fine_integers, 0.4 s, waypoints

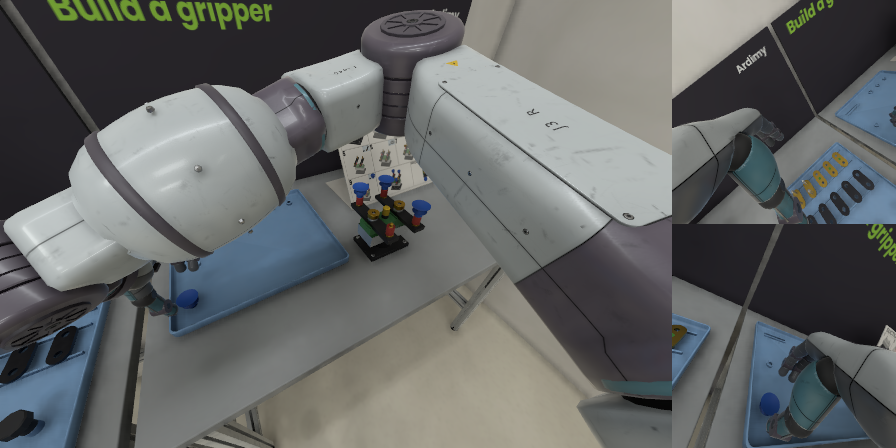R 549 204 81, 12 -1 -99, 98 -15 12, 66, tips 21 10 153, 33 96 155, 9 96 154. L 506 547 357, 0 0 -100, -100 0 0, 119, tips 21 14 152, 30 -130 154, 6 -130 154. Base. Head -15 42. Camera 237 -22 446, 72 -19 -67, -26 -97 0
54878,20425,8089,23129,19890,1305,6581,2126,980,15324,3345,9602,15477,897,9599,15450,50563,54681,35691,-22203,22205,-29,11900,2136,1351,15194,2991,-12958,15360,575,-13010,15448,0,0,0,-2599,7282

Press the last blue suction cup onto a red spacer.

54108,20532,6533,23488,20195,634,5216,2127,2003,15325,3345,9322,15476,895,9321,15448,50549,54716,35687,-22214,22215,0,11900,2136,1351,15194,2991,-12957,15361,575,-13009,15449,0,16,3,-2578,7275
